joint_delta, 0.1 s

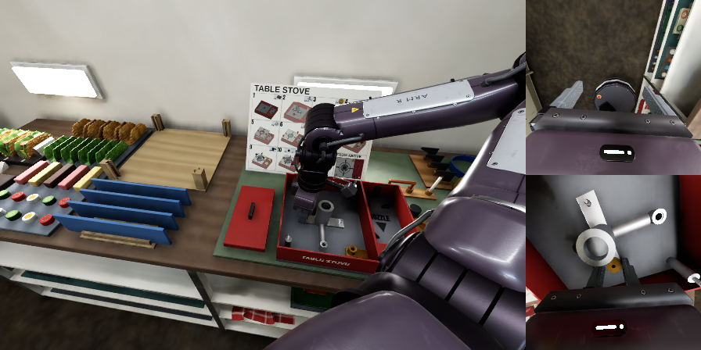R joints -13 115 2 128 -66 12 105, 346 -357 47, -1 0 -100, -49 87 0, 31. L joints 8 130 -13 117 -68 34 -19, 354 448 162, 0 0 -100, 71 -71 0, 110. Torso joints 622. Base. Head -36 43. Camera 121 -48 539, 59 -43 -68, -59 -81 0

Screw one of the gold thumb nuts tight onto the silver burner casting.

R502525487504525508244500 B500500500
